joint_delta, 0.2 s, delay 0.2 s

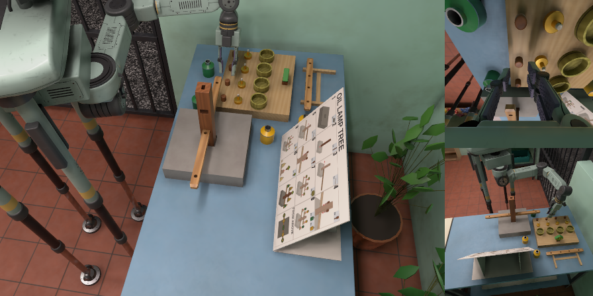R joints -85 92 85 97 69 97 -84, 627 241 110, -11 -30 -95, 94 -33 0, 33. Torso joints 618. Base. Camera 454 -759 1033, 8 57 -82, 98 -18 -4

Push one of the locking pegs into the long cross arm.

R499493509503509492501500 B500500500
